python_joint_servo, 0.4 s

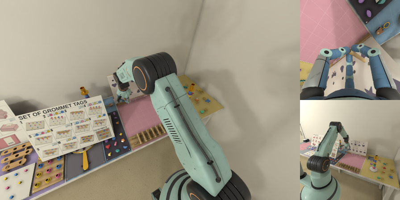R joints -9 44 79 -4 38 -5, 641 101 944, 23 1 -97, 93 29 22, 9, tips 0 -9 144, 13 5 146, -13 5 145. Torso joints 310. Base. Head -25 47. Camera 42 176 1562, 62 -29 -73, -42 -91 0
arm.servo_j([-0.165, 0.769, 1.381, -0.065, 0.671, -0.084])
arm.gripper.move(0.009)
arm.move_thumb(0.000, -0.009, 0.144)
arm.move_index(0.013, 0.005, 0.146)
arm.move_middle(-0.013, 0.005, 0.145)
torso.move(0.310)
base.move(0.000, 0.000, 0.000)
head.move(-0.436, 0.821)

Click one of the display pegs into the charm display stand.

arm.servo_j([-0.166, 0.782, 1.355, -0.078, 0.675, -0.074])
arm.gripper.move(0.000)
arm.move_thumb(0.000, -0.007, 0.142)
arm.move_index(0.003, 0.003, 0.141)
arm.move_middle(-0.003, 0.002, 0.141)
